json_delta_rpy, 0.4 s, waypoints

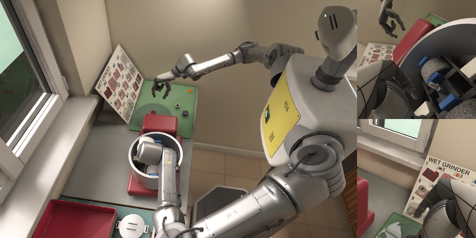R 574 -365 207, 10 35 -93, 99 7 13, 22, tips 14 24 135, 16 77 135, 7 47 80, -11 43 71. L 576 11 193, 24 1 -97, -9 100 -1, 19, tips 15 -26 134, 16 -75 135, 7 -48 71, -11 -45 64. Base. Camera 433 550 1101, 2 -65 -76, -99 -12 8

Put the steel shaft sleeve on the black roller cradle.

{"right": {"position": {"x": -45.1, "y": -51.4, "z": -47.2}, "rotation": {"roll": -8.4, "pitch": 2.2, "yaw": 2.2}, "thumb": {"thumb_x": -0.4, "thumb_y": 0.0, "thumb_z": -0.1}, "index": {"index_x": -0.3, "index_y": 0.1, "index_z": -0.1}, "middle": {"middle_x": -0.3, "middle_y": 0.3, "middle_z": -0.5}, "ring": {"ring_x": 0.0, "ring_y": 0.0, "ring_z": 0.1}}, "left": {"position": {"x": 11.7, "y": 46.0, "z": 66.5}, "rotation": {"roll": -4.3, "pitch": 2.4, "yaw": 17.8}, "thumb": {"thumb_x": 0.0, "thumb_y": 1.0, "thumb_z": 1.0}, "index": {"index_x": 0.0, "index_y": -1.1, "index_z": 0.0}, "middle": {"middle_x": 0.0, "middle_y": 1.3, "middle_z": 7.6}, "ring": {"ring_x": 0.0, "ring_y": 1.5, "ring_z": 7.7}}, "base": {"forward": 0.1, "left": 0.1, "turn_left": 0.0}}
